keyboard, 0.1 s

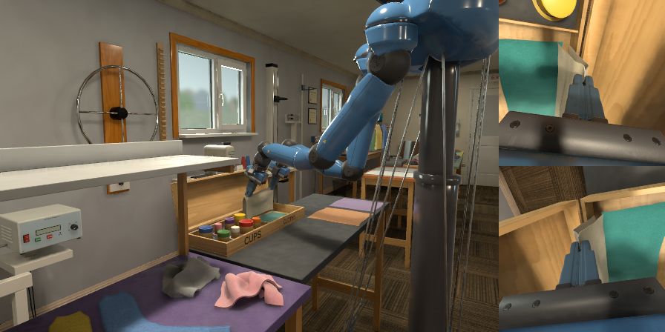R 111 295 1639, -35 91 23, 75 42 -51, 2. L -4 296 1472, -34 91 24, -75 -42 51, 2. Base. Camera 441, 0 12 99, 100 1 0

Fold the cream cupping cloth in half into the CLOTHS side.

R> a1 f2 x2 L> a1 f2 w1 x2
